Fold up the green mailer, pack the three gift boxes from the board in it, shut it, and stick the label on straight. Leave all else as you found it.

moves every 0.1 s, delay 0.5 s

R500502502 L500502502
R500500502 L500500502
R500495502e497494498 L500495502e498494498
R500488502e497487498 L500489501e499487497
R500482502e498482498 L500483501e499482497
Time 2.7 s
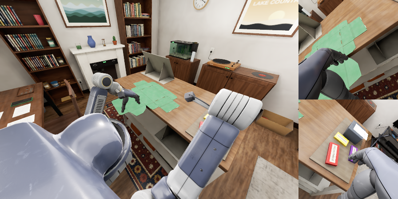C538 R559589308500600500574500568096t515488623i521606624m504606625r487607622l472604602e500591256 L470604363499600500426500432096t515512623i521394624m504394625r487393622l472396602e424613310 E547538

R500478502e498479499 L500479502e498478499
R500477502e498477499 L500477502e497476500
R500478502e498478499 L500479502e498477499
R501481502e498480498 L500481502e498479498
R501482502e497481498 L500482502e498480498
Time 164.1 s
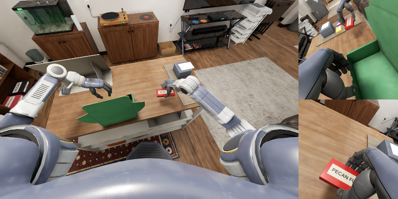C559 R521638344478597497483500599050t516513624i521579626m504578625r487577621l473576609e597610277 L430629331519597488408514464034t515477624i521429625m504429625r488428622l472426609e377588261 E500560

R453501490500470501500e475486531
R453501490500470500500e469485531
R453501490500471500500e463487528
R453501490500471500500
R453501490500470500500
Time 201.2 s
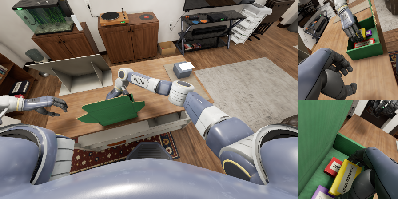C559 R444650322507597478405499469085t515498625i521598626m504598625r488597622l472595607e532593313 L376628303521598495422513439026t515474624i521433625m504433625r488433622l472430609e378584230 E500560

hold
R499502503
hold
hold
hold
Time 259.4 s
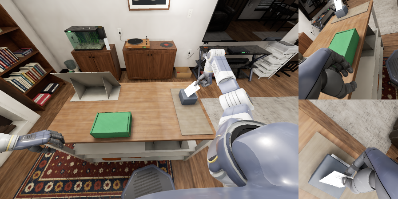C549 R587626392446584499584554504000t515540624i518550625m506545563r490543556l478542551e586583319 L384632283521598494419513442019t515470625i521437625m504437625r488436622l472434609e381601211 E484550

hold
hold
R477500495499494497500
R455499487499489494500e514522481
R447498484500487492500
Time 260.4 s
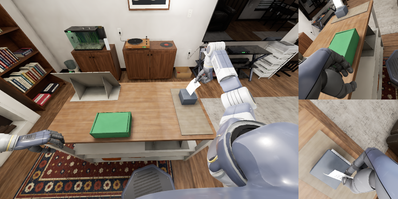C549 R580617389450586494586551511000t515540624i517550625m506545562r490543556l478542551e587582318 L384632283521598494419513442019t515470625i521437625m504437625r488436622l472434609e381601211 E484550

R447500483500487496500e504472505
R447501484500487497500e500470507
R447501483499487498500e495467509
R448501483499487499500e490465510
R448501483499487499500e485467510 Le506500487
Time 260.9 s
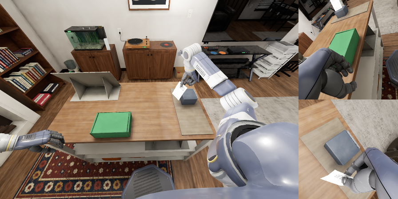C549 R551616378464592485586539534000t515540624i517550625m506545562r490543556l478542551e587582318 L384632283521598494419513442019t515470625i521437625m504437625r488436622l472434609e381601211 E484550

R448502484499487500500e479479511
R448502484498487501500e478492510
R449502484497487502500e476496509
R449502484497487502500e472499509
R448503484496487503500e470501508
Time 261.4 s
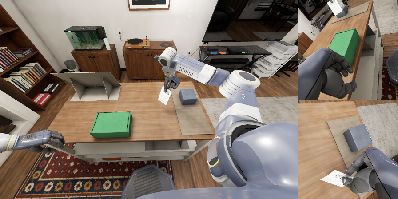C549 R523616367475594478577533554000t515540624i517550625m506545562r490543556l478542551e580566327 L384632283521598494419514442019t515470625i521437625m504437625r488436622l472434609e381601211 E484550

R448503484495487503500e469500507
R449505484494488503500e467499505
R448505485493487503500
R448506485493487503500
R448508484492487503500
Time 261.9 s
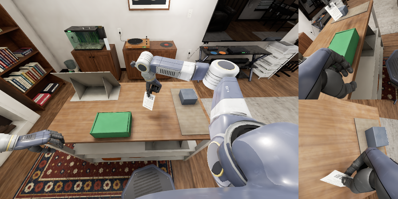C549 R495616356481593469561536570000t515540624i517550625m506545562r490543556l478542551e561561334 L384632283521598494419514442019t515470625i521437625m504437625r488436622l472434609e381601211 E484550

R448510484491488503500e460502495
R448512485491488503500e459502491 Le506502487
R448512486491487503500e457505487
R448514486490487502500e452503481
R450516487491489501500e451503475
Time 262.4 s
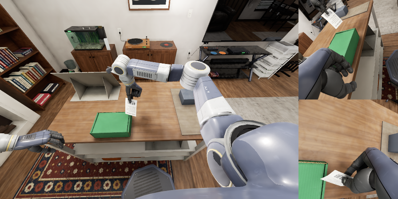C549 R467617345486588454541547578000t515540624i517550625m506545562r490543556l478542551e538564336 L384632283521598494419514442019t515470625i521437625m504437625r488436622l472434609e382601211 E484550

R467510494495494501500e471500483
R487504501498498501500e497499497
R498502506500500501500e509497506
hold
hold
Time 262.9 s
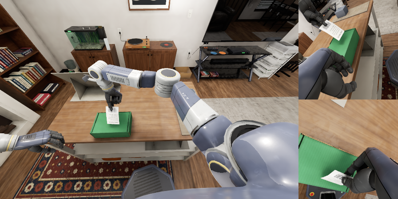C549 R439623334497577437519562576000t515540624i517550625m506545562r490543556l478542551e510568328 L384632283521598494419513442019t515470625i521437625m504437625r488436622l472434609e382601211 E484550

R497509503
R496516503
R496516504500499501500
R497512505
R498512507t504511496
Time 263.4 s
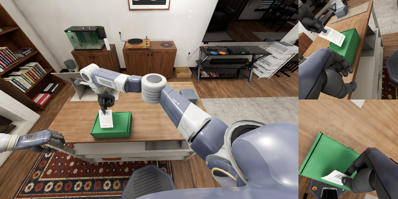C549 R431625332500575433514566574000t515540624i517550625m506545562r490543556l478542551e500568322 L384632283521598494419514442019t515470625i521437625m504437625r488436622l472434609e382601211 E484550

R497515509
R496516509
R496516509
R496516511
R495516511
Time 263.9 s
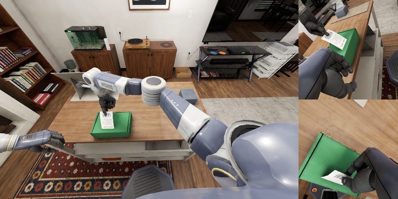C549 R431631332500575434513566574000t515540624i517550625m506545562r490543556l478542551e501571322 L384632283521598494419514442019t515470625i521437625m504437625r488436622l472434609e382601211 E484550

R495515510
R495514511
R494515511
R494515511501501500500
R494510510
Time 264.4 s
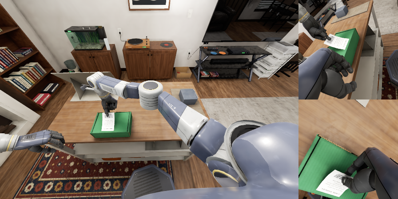C549 R431638335499575433513566574000t515540624i517550625m506545562r490543556l478542551e498575319 L384632283521598494419514442019t515470625i521437625m504437625r488436622l472434609e382601211 E484550

R494505508500500501500
hold
R494502507
hold
R494502506501500499500t502508498i501492497
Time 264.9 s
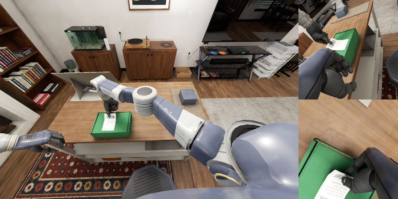C549 R431645338499575434513566574000t515540624i517550625m506545562r490543556l478542551e493577314 L384632283521598494419514442019t515470625i521437625m504437625r488436622l472434609e382601211 E484550

R494501503506498499500t501503499i501497499
R495500500512497500500t500499500i500501500
R497501497515497501500t500498500i500502500e532493526
R499501495516496501500t500496500i499503500
R499501494516496501500t500495500i499504500
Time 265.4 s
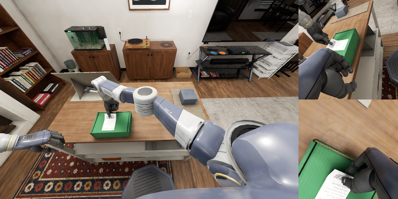C549 R431646338498575434513566574000t515540624i517550625m506545562r490543556l478542551e493577315 L384632283521598494419514442019t515470625i521437625m504437625r488436622l472434609e382601211 E484550

R498500494515496502500t500488500i498517500m500498504r500498504l501498503
R498500495509497501500t500482500i498527499m500499504r500499503l500499503
R498501497t500487500i499527497m500500506r500498507l501498505
R498501498i500519497m500500503r500499504l500499503
R498501498t500498500i500504500m500500506r500500504
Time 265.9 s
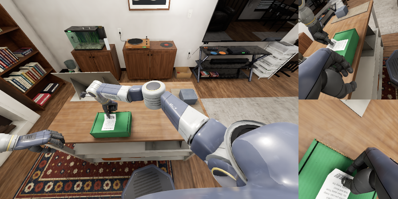C549 R431646337501588453509547588000t515538624i517552625m506545563r490543556l478542551e502576322 L384632283521598494419514442019t515470625i521437625m504437625r488436622l472434609e382601211 E484550

R498500497i500494502m500499505r500500502l500500502
R498500497i500491502m500500505r500500502
Rm500500502r500500502
Ri500497501r500500502l501500502
Rr500499501
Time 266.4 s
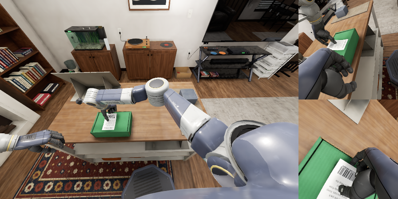C549 R431645335501594466505534594028t515520624i515582623m506544568r490541562l478540556e505575325 L384632283521598494419514442019t515470625i521437625m504437625r488436622l472434609e382601212 E484550

Rr500499501
hold
Re504504502
Re506514500
Re506520498
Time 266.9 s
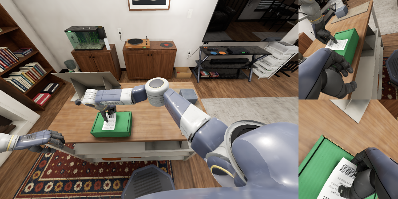C549 R430645333501594466504534594025t515519624i515575625m506544574r490541565l478539558e505575324 L384632283521598494419514442019t515470625i521437625m504437625r488436622l472434609e382601212 E484550

R499501502e504522496
Re504521495
Re503521493
Re502521492
Re501522490
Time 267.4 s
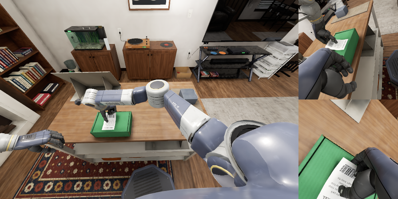C549 R430645333502594466504534594025t515519624i515575626m506544574r490540566l479539559e506578324 L384632283521598494419514442019t515470625i521437625m504437625r488436622l472434609e382601211 E484550

Re500521489
Re501516491
hold
R499502502
hold
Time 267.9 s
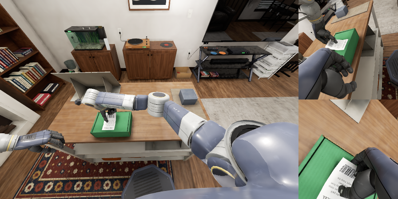C549 R430645333501594466504534594025t515519624i515575626m506544574r490540566l479539559e506590320 L384632283521598494419514442019t515470625i521437625m504437625r488436622l472434609e382601211 E484550

hold
R499504500508499501500
R500505498517497501500
R501506496520496501500
R501506496519496501500
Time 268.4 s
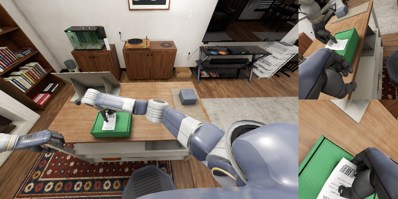C549 R430645333501594466504534594025t515519624i515575626m506544574r490540566l479539559e505596316 L384632283521598494419514442019t515470625i521437625m504437625r488436622l472434609e382601212 E484550

R500506497517497501500
R500506499515498501500
R500506500512499501500
R500507501509499500500
R500508502505500499500
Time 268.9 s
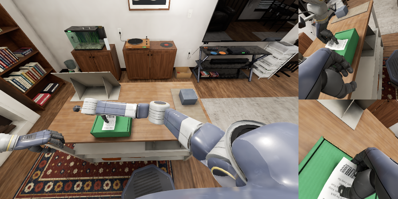C549 R431646332501599486501514599025t515519624i515575626m506544574r490540566l479539559e508599316 L384632283521598494419514442019t515470625i521437625m504437625r488436622l472434609e382601211 E484550

hold
hold
R501509505t501491501i500508500
R501509506t502483500i500514500
R500509507t502482500
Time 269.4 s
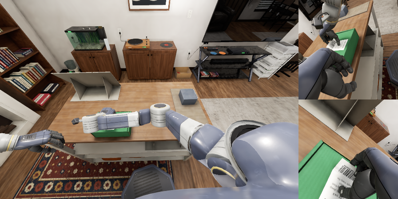C549 R430647332499599512496488599025t514519624i515575626m506544574r490540566l479539559e509602315 L384632283521598494419514442019t515470625i521437625m504437625r488436622l472434609e382601212 E484550

R500509506t502482499
R500509504t502484499
R500508504t502486499
R500508503
R500508503
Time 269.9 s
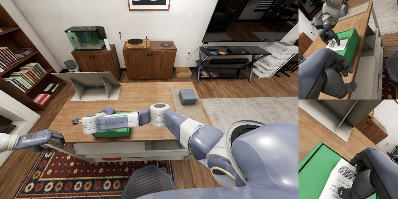C549 R430646333499599513497487599033t514515624i515582626m506544574r490540566l479539559e509602315 L384632283521598494419514442019t515470625i521437625m504437625r488436622l472434609e381601212 E484550

hold
hold
Rt502493500
Rt502494500
R500507500t501500500i500499500e500499501
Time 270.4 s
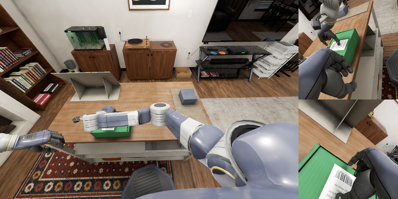C549 R430646335499599513497487599047t515504624i515588626m506544574r490540566l479539559e509601315 L384632283521598494419514442019t515470625i521437625m504437625r488436622l472434609e382601212 E484550

R500502499499500499500t500505500i500496500r500500499
R500497497496500499500t500515501i501487500m500500497r500500497l500500498
R501497494490500499500t501524499i502477498
R503502491486501499500t500499500i500504500m500500501r500500501l500500501
R502507493488501500500
R500510496492500500500
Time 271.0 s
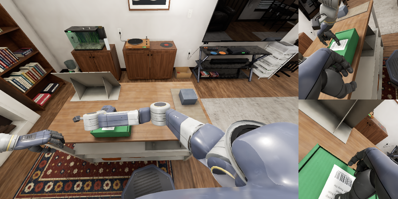C549 R431646336499599513497487599049t516502624i515588626m506544574r490540566l479539559e509601316 L384632283521598494419514442019t515470625i521437625m504437625r488436622l472434609e382601212 E484550

R499511499
R499511501500500500500
R500510501503500500500
R500509500505500500500
R500508500505500500500i501502500
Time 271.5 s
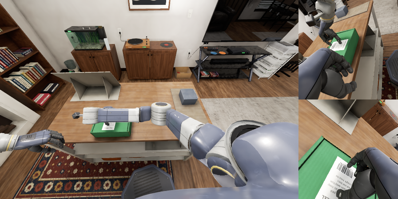C549 R432646331500600495498505600040t515509625i515585626m506544574r490540566l479539560e510601316 L384632283521598494419514442019t515470625i521437625m504437625r488436622l472434609e382601212 E484550

R500508500505500499500i500501500
R500509500504500499500t500501500
Rt500502500
R501510500
Rt501502500
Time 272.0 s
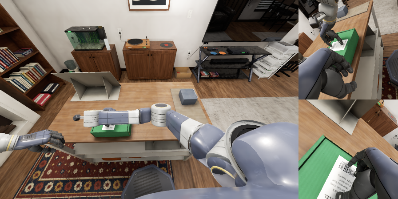C549 R431648331499600499498501600045t515505625i515587626m506544574r490540566l479539560e510602315 L384632283521598494419514442019t515470625i521437625m504437625r488436622l472434609e381601212 E484550

R501507501t501496501i500505500
R501497501500500499500t501493501i500507500
R502484502499500499500t501492500e499492505
R508475504499498500500e506491510
R517476504499496500500t500499500e516496511
R531481506500493500500t499501500e530503513
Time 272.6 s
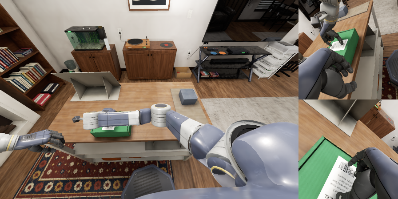C549 R431647330499600502498498600045t515506624i515588626m506544574r490540566l479539560e510602315 L384632283521598494419514442019t515470625i521437625m504437625r488436622l472434609e381601212 E484550

R542486507500491499500e542507513
R546489508499490499500e547507510
R546488508499490500500e548506507
R545488508500490500500e549505504
R546488508500490499500e549503500
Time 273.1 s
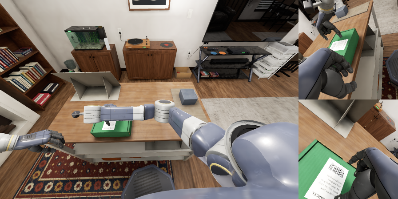C549 R437637331500600500493500600056t516498625i515594626m506544574r490540566l479539560e514600319 L384632283521598494419514442019t515470625i521437625m504437625r488436622l472434609e382601212 E484550

R546488508500489499500e550501496
R542489508500490500500e547501493
R526494505499494500500
hold
R500502502
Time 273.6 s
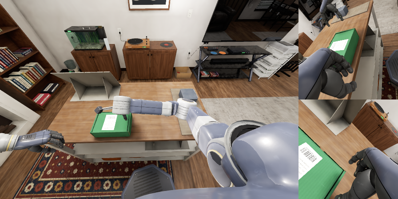C549 R462629334500600500474499597055t515499625i515594626m506544574r490540566l479539560e540603324 L384632283521598494419514442019t515470625i521437625m504437625r488436622l472434609e382601211 E484550

hold
hold
hold
hold
hold
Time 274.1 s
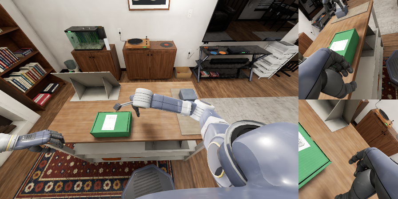C549 R477625336499600500463500593055t515499625i515594626m506544574r490540566l479539560e559604321 L384632283521598494419514442019t515470625i521437625m504437625r488436622l472434609e381601212 E484550

hold
hold
hold
hold
hold
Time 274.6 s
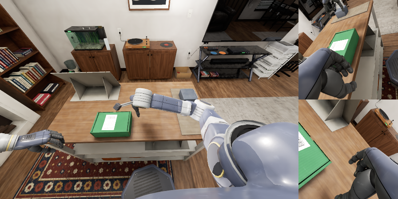C549 R477625336500600500463500593055t515499625i515594626m506544574r490540566l479539560e559604321 L384632283521598494419514442019t515470625i521437625m504437625r488436622l472434609e381601212 E484550

hold
hold
hold
hold
hold
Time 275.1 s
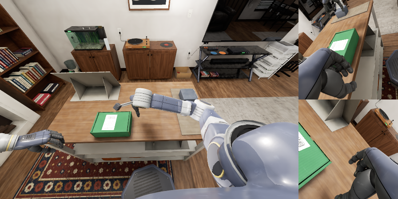C549 R477625336500600500463500593055t515499625i515594626m506544574r490540566l479539560e559604321 L384632283521598494419514442019t515470625i521437625m504437625r488436622l472434609e381601212 E484550

hold
hold
hold
hold
hold
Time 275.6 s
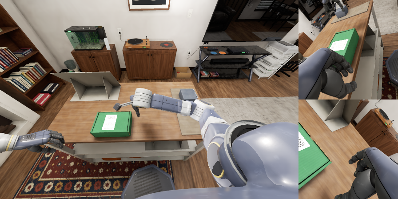C549 R477625336500600500463500593055t515499625i515594626m506544574r490540566l479539560e559604321 L384632283521598494419514442019t515470625i521437625m504437625r488436622l472434609e381601212 E484550

done
